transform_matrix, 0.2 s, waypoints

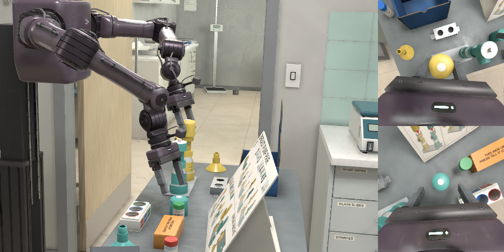R 516 -252 947, 35 -14 -93, -35 -94 0, 86. L 501 59 1056, 36 -14 -92, -36 -93 0, 55. Base. Camera 809 -1736 1471, -16 96 -22, 98 17 3
right matrix: 0.868 -0.352 0.349 0.516 -0.325 -0.936 -0.135 -0.252 0.374 0.004 -0.927 0.947; gripper: 0.086
left matrix: 0.863 -0.358 0.356 0.501 -0.329 -0.934 -0.140 0.059 0.382 0.004 -0.924 1.056; gripper: 0.055
base: 0.000 0.000 0.000

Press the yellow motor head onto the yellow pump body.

right matrix: 0.868 -0.352 0.350 0.515 -0.325 -0.936 -0.136 -0.252 0.375 0.004 -0.927 0.948
left matrix: 0.864 -0.358 0.354 0.500 -0.330 -0.934 -0.138 0.059 0.380 0.002 -0.925 1.057; gripper: 0.046
